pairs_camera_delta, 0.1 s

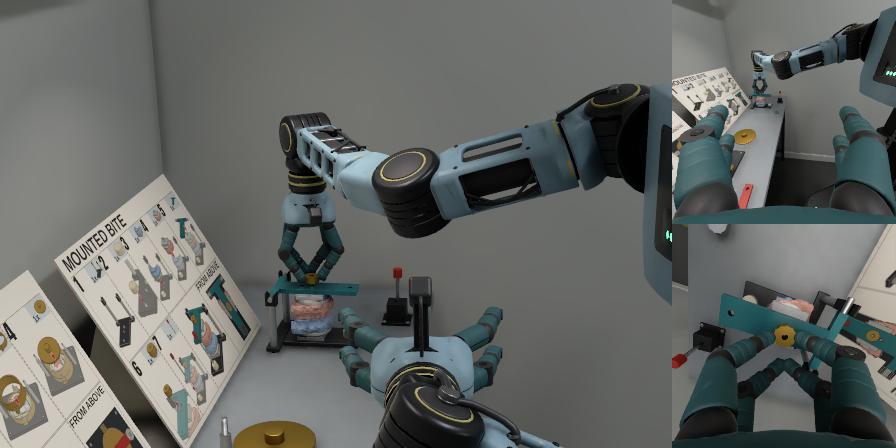R -41 73 1641, 2 95 30, -98 7 -16, 18, tips 19 -16 130, 19 18 130, -19 5 131, -19 -5 131. L 77 103 929, 7 -24 97, 100 -1 -7, 112, tips 19 66 131, 19 -66 131, -19 -66 131, -19 66 131. Base. Camera 679, -3 -95 -30

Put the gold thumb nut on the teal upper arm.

R: position x=+12 y=+2 z=-1 rotation rx=+0.8 ry=+36.4 rz=+11.3 grip=-15 thumb thumb_x=+0 thumb_y=+10 thumb_z=-4 index index_x=+0 index_y=-17 index_z=-7 middle middle_x=+0 middle_y=-18 middle_z=-10 ring ring_x=+0 ring_y=+18 ring_z=-10 | L: position x=+0 y=+0 z=+0 | base forward=+0 left=+0 turn_left=+0.0
